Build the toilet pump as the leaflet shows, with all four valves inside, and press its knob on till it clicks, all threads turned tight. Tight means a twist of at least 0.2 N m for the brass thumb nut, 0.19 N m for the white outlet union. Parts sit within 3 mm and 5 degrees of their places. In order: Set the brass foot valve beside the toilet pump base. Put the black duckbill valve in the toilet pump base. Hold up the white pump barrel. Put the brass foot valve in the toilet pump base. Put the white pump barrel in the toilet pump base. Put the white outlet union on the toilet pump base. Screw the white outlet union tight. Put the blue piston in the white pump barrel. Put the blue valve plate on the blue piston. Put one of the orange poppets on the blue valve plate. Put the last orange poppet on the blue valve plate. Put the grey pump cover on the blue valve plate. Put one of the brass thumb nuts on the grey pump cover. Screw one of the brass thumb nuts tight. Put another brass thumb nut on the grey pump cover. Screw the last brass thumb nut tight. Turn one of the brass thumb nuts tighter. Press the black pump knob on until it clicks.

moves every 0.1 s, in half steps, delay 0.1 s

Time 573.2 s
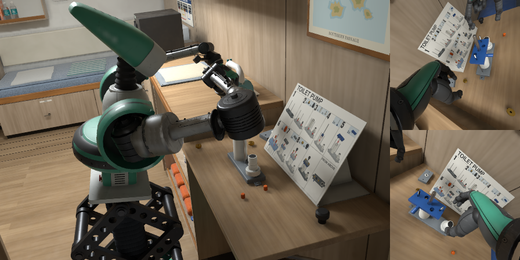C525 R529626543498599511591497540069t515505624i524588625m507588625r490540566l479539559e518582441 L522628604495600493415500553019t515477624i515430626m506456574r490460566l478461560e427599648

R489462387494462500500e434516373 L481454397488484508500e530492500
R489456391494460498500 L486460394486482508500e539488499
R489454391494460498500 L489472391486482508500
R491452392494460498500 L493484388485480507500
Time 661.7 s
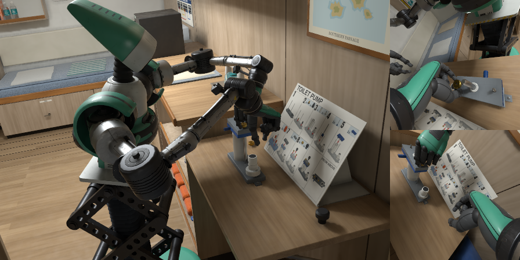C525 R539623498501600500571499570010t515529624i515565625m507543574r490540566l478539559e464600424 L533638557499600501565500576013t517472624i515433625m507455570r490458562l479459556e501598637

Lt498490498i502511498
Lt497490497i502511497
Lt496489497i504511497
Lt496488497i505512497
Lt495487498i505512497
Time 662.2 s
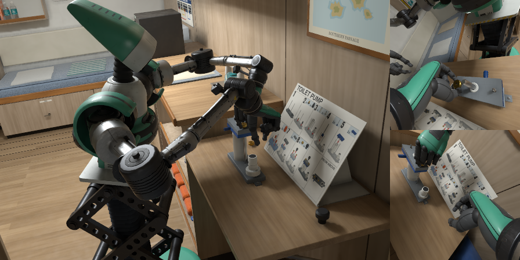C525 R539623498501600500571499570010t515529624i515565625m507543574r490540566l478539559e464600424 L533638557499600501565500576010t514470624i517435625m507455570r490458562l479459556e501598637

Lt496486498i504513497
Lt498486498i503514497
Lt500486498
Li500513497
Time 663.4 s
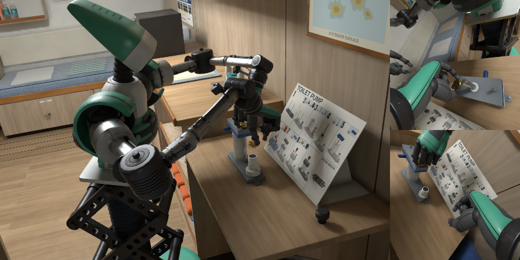C525 R539623498501600500571499570010t515529624i515565625m507543574r490540566l478539559e464600424 L533638557499600501565500576014t509472624i522432625m507455570r490458562l479459556e501598637

Lt503491498i499510498
Lt501487498i501513498
Lt498489498
Lt497490498i502511498
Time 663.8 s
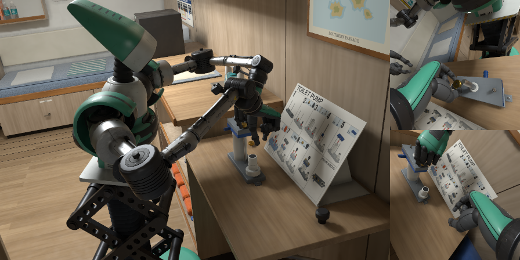C525 R539623498501600500571499570010t515529624i515565625m507543574r490540566l478539559e464600424 L533638557499600501565500576011t517470623i515434625m507455570r490458562l479459556e501598637

Lt496490498i503511497
Lt496489497i504512496
Lt496488497i505512496
Lt496487497i505512496
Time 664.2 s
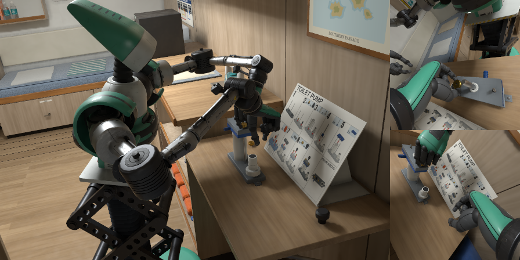C525 R539623498501600500571499570010t515529624i515565625m507543574r490540566l478539559e464600424 L533638557499600501565500576010t513470624i517435625m507455570r490458562l479459556e501598637

Lt497486498i505513497
Lt498486498i503513497
Lt500486498i501513497
Lt496498500i502503500
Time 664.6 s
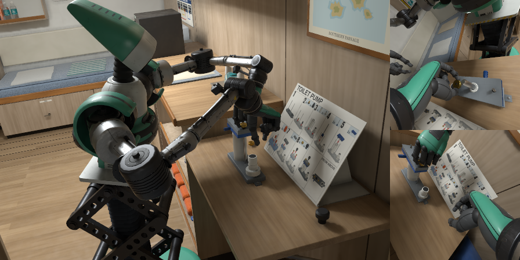C525 R539623498501600500571499570010t515529624i515565625m507543574r490540566l478539559e464600424 L533638557499600501565500576003t504465624i527439625m507455570r490458562l479459556e501598637

Lt495501500i503500500
Lt496503500i504498500
Lt500505500i500496499
Lt507508500i493493500
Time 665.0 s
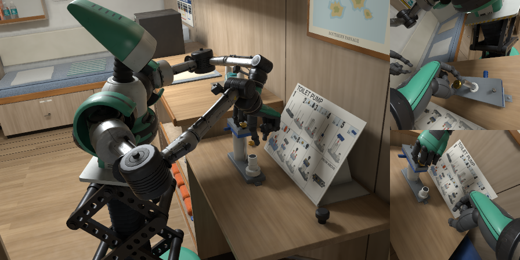C525 R539623498501600500571499570010t515529624i515565625m507543574r490540566l478539559e464600424 L533638557499600501565500576004t499466624i531439625m507455570r490458562l479459556e501598637

Lt514508500i486493500
Lt516506500i486495500
Lt511500499i491500499
Lt505493499i497507499
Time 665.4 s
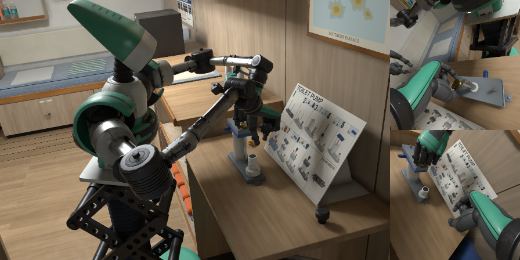C525 R539623498501600500571499570010t515529624i515565625m507543574r490540566l478539559e464600424 L533638557499600501565500576016t514474624i517431625m507455570r490458562l479459556e501598637

Lt501488498i500512498
Lt498489498i502512498
hold
Lt497490497i503511497
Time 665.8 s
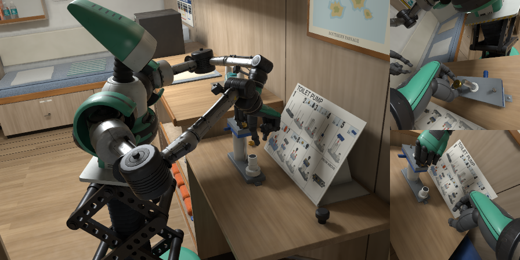C525 R539623498501600500571499570010t515529624i515565625m507543574r490540566l478539559e464600424 L533638557499600501565500576010t516470624i515435625m507455570r490458562l479459556e501598637

Lt496489497i503511497
Lt496488498i504512497
Lt496487498i505512497
Lt497486498i505513497
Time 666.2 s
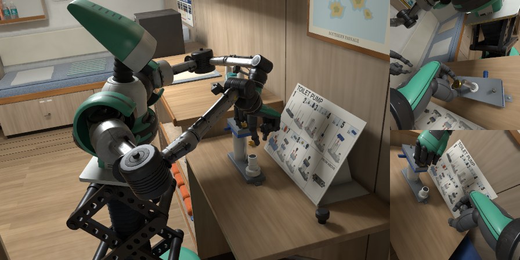C525 R539623498501600500571499570010t515529624i515565625m507543574r490540566l478539559e464600424 L533638557499600501565500576009t512469624i518435625m507455570r490458562l479459556e501598637

Lt498486498i503513497
Lt500486498i501513497
Lt496497500i503504500
Lt495500499i503501499
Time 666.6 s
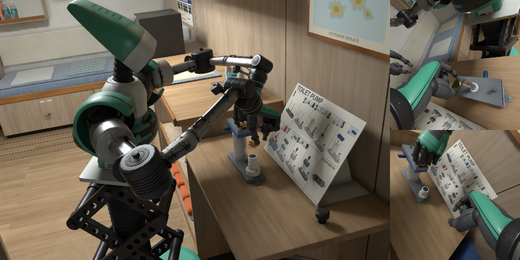C525 R539623498501600500571499570010t515529624i515565625m507543574r490540566l478539559e464600424 L533638557499600501565500576003t505465624i527439625m507455570r490458562l479459556e501597637

Lt495502499i504499499
Lt498503499i501497499
Lt505507500i496494500
Lt512508500i489492500
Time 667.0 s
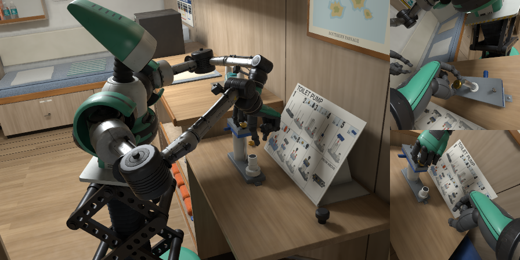C525 R539623498501600500571499570010t515529624i515565625m507543574r490540566l478539559e464600424 L533638557499600501565500576005t499467623i531438625m507455570r490458562l479459556e501598637

Lt516507500i485494500
Lt512503500i488498500
L500500500t507496500i495505500
Lt503490499i500511499
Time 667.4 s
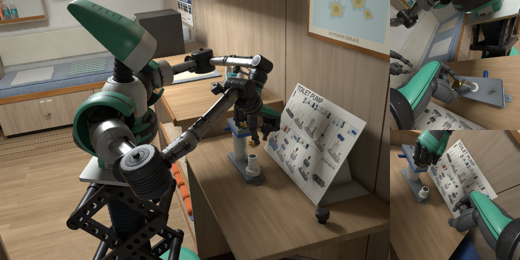C525 R539623498501600500571499570010t515529624i515565625m507543574r490540566l478539559e464600424 L533638557499600501565500576016t516474623i515431625m507455570r490458562l479459556e501598637

Lt501487498i502513498
Lt498490497
Lt497490497i502511497
Lt496490497i503511496
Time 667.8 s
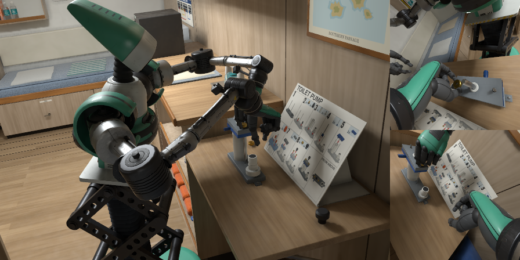C525 R539623498501600500571499570010t515529624i515565625m507543574r490540566l478539559e464600424 L533638557499600501565500576010t515470624i516434625m507455570r490458562l479459556e501598637

Lt496489498i504512497
Lt496488498i505512497
Lt497487498i505513497
Lt497486498i503514497
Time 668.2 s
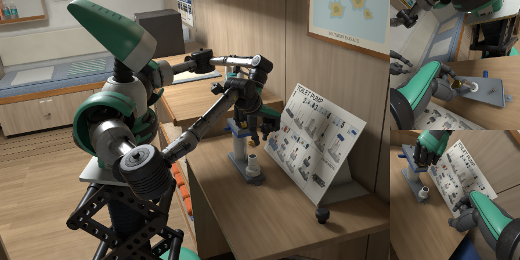C525 R539623498501600500571499570010t515529624i515565625m507543574r490540566l478539559e464600424 L533638557499600501565500576008t510469624i521436625m507455570r490458562l479459556e501598637

Lt499486498i502514497
hold
Lt496499499i503502499
Lt495502500i504499499
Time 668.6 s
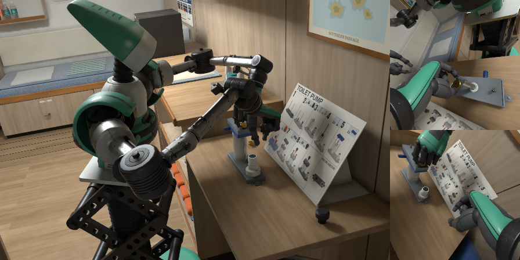C525 R539623498501600500571499570010t515529624i515565625m507543574r490540566l478539559e464600424 L533638557499600501565500576001t503464624i529440626m507455570r490458562l479459556e501598637

Lt496503500i503498499
Lt501506500i498495500
Lt509508500i491493500
Lt515508500i486493500
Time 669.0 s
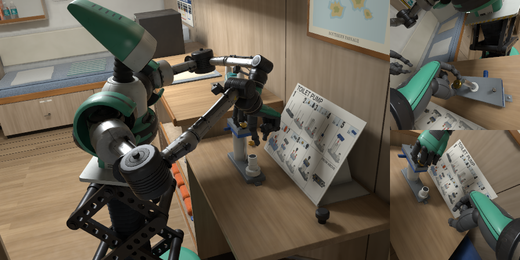C525 R539623498501600500571499570010t515529624i515565625m507543574r490540566l478539559e464600424 L533638557499600501565500576010t503469624i528435625m507455570r490458562l479459556e501598637

Lt515505500i487496500
Lt509499499i492502499
Lt504492499i498508499
Lt501487498i501513498
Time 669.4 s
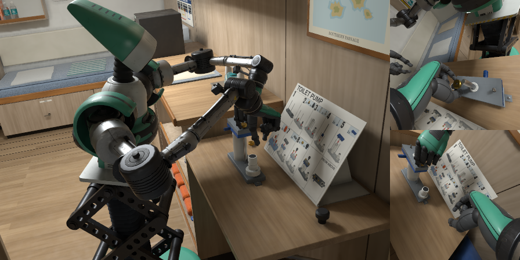C525 R539623498501600500571499570010t515529624i515565625m507543574r490540566l478539559e464600424 L533638557499600501565500576014t516473624i515432625m507455570r490458562l479459556e501598637

Lt498489498i502512498
hold
Lt497490497i503511497
Lt497489497i504511497
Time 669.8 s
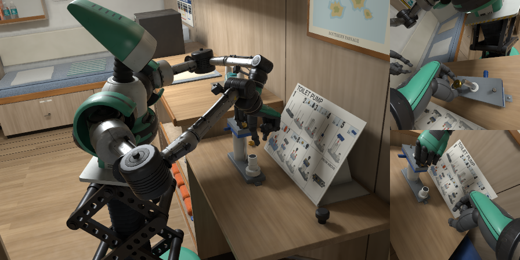C525 R539623498501600500571499570010t515529624i515565625m507543574r490540566l478539559e464600424 L533638557499600501565500576010t515470624i516435625m507455570r490458562l479459556e501598637

Lt496488497i505512497
Lt496487498i505513497
Lt497486498i504513497
Lt498486498i502514497
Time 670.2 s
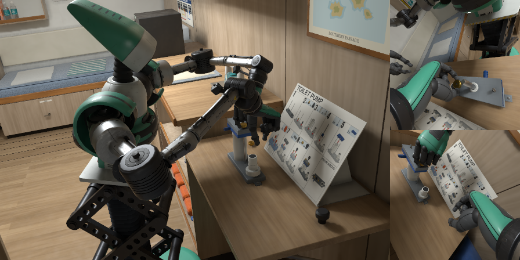C525 R539623498501600500571499570010t515529624i515565625m507543574r490540566l478539559e464600424 L533638557499600501565500576006t507467624i524437625m507455570r490458562l479459556e501598637

hold
Lt497498500i503503500
Lt496501500i504500499
Lt495502500i504499499
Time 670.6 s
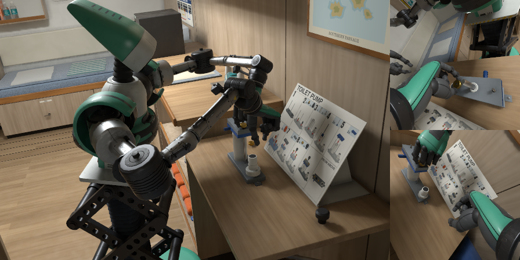C525 R539623498501600500571499570010t515529624i515565625m507543574r490540566l478539559e464600424 L533638557499600500565500576003t503465624i529439626m507455570r490458562l479459556e501598637

Lt499504500i501497499
Lt505507500i494494500
Lt513508500i487492500
Lt516506500i485494500
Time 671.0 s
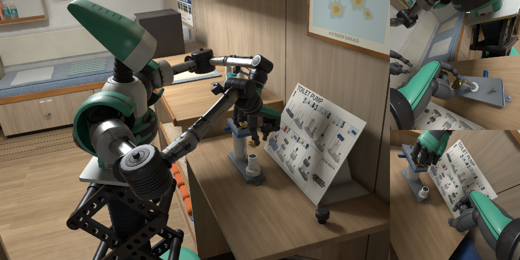C525 R539623498501600500571499570010t515529624i515565625m507543574r490540566l478539559e464600424 L533638557499600501565500576010t503470624i528435625m507455570r490458562l479459556e501598637

Lt512501500i490499500
Lt506495498i496506499
Lt501489498i500512499
Lt500488498i501513498
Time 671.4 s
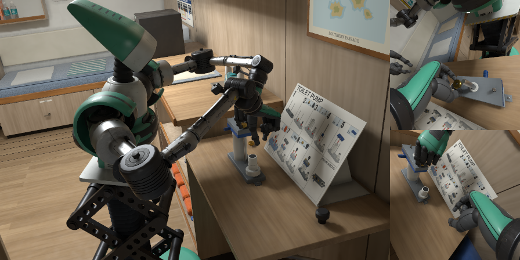C525 R539623498501600500571499570010t515529624i515565625m507543574r490540566l478539559e464600424 L533638557499600501565500576011t517470623i515434625m507455570r490458562l479459556e501598637

Lt498490498
Lt498490498i503511497
Lt497489497i504511496
Lt496489497i505512496
Lt495488497i505512496
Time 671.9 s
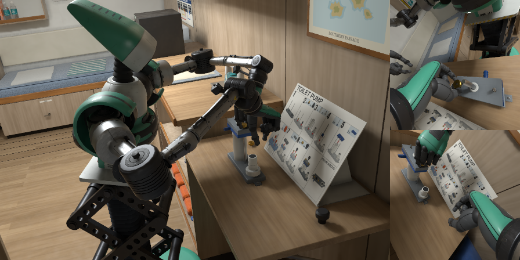C525 R539623498501600500571499570010t515529624i515565625m507543574r490540566l478539559e464600424 L533638557499600500565500576010t515470624i517435625m507455570r490458562l479459556e501598637

Lt496487498i505513497
Lt497486498i503514497
L500500500t499486498i501514497
Li499513497
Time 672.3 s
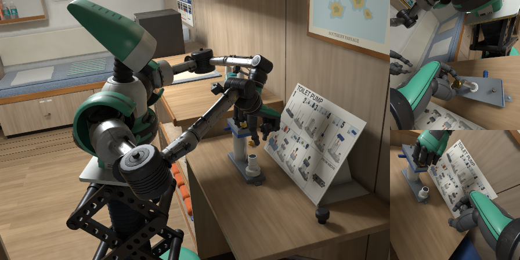C525 R539623498501600500571499570010t515529624i515565625m507543574r490540566l478539559e464600424 L533638557499600501565500576005t506466624i525437625m507455570r490458562l479459556e501598637

Lt496499500i503502500
Lt495502500i504499499
Lt497504500i503497499
Lt503507500i498494499
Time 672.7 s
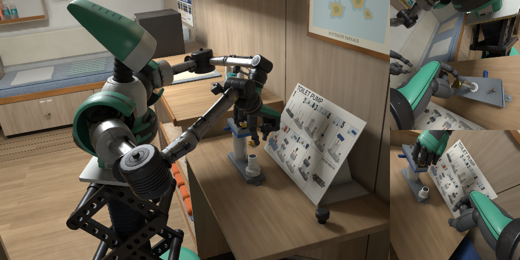C525 R539623498501600500571499570010t515529624i515565625m507543574r490540566l478539559e464600424 L533638557499600500565500576002t501464624i530439625m507455570r490458562l479459556e501598637

Lt510508500i490492500
Lt515507500i485494500
Lt514503500
Lt508498499i493503500
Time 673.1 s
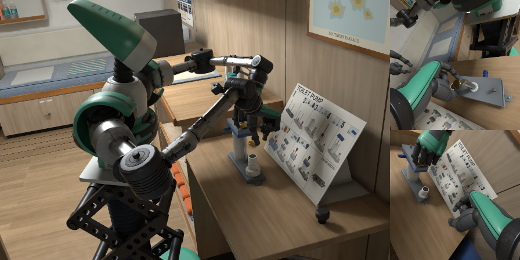C525 R539623498501600500571499570010t515529624i515565625m507543574r490540566l478539559e464600424 L533639557499600501565500576015t511473624i519431625m507455570r490458562l479459556e501598637

Lt504491498i499509499
Lt501487498i501513498
Lt498489498i502512498
hold
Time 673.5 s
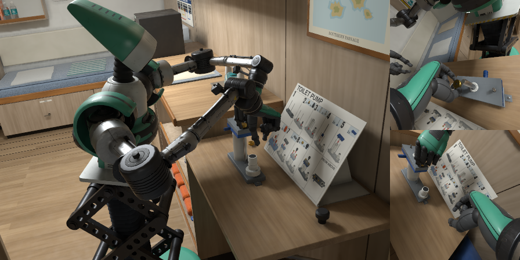C525 R539623498501600500571499570010t515529624i515565625m507543574r490540566l478539559e464600424 L533639557499600501565500576010t517470623i515434625m507455570r490458562l479459556e501598637

Lt497490497i503511497
Lt496489497i504512496
Lt496488497i505512496
Lt496487498i505513497
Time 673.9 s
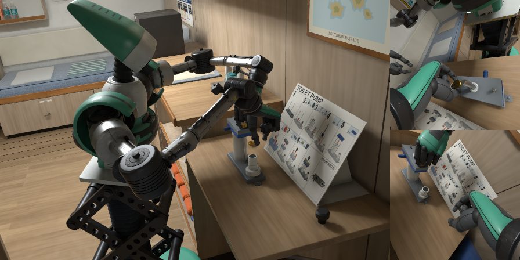C525 R539623498501600500571499570010t515529624i515565625m507543574r490540566l478539559e464600424 L533638557499600501565500576009t512469624i519435625m507455570r490458562l479459556e501598637

Lt497486498i504513497
Lt498486498i502514497
hold
Lt497498500i503503500
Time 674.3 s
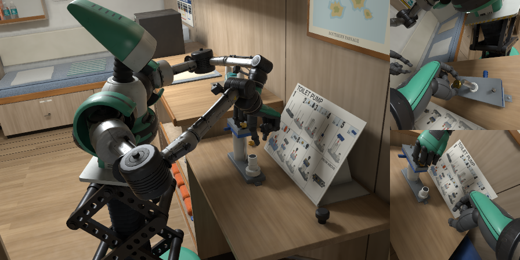C525 R539623498501600500571499570010t515529624i515565625m507543574r490540566l478539559e464600424 L533638557499600501565500576003t504465624i527439625m507455570r490458562l479459556e501598637

Lt496501500i504500499
Lt496502500i504498499
Lt500505500i500496500
Lt507508500i493493500
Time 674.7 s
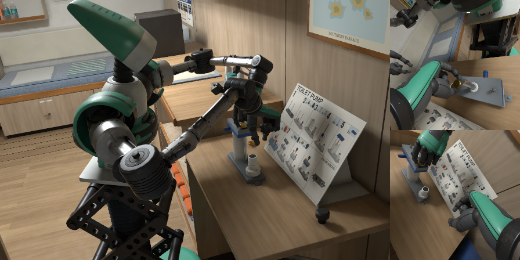C525 R539623498501600500571499570010t515529624i515565625m507543574r490540566l478539559e464600424 L533639557499600501565500576003t500465624i531439625m507455570r490458562l479459556e501598637

Lt514508500i486493500
Lt515506500i485495500
Lt511500500i491500500
Lt505493499i497507499
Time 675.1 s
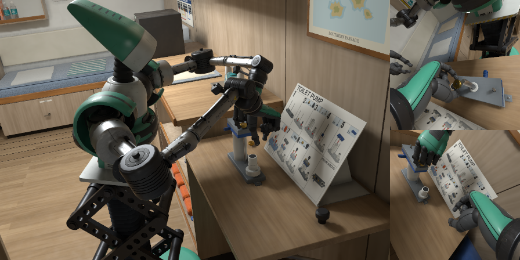C525 R539623498501600500571499570010t515529624i515565625m507543574r490540566l478539559e464600424 L533639557499600501565500576016t514474624i517431625m507455570r490458562l479459556e501598637

Lt502488498i501512498
Lt498489497i502513497
hold
hold
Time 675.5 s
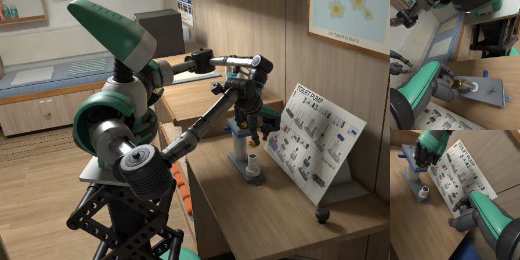C525 R539623498501600500571499570010t515529624i515565625m507543574r490540566l478539559e464600424 L533639557499600501565500576010t516470624i516434625m507455570r490458562l479459556e501598637

Lt498490497
Li502511497
Lt498490498i503511497
Lt498489498
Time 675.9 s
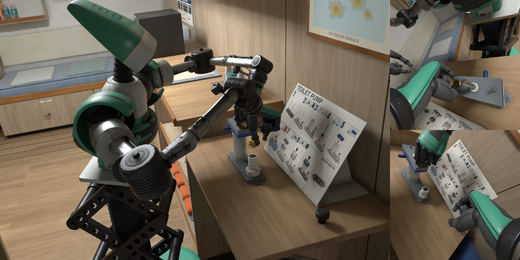C525 R539623498501600500571499570010t515529624i515565625m507543574r490540566l478539559e464600424 L533639557499600501565500576010t514470623i516434625m507455570r490458562l479459556e501598637

Lt498489498i503512497
hold
Lt499500500i501501500
Lt499502500i501499500
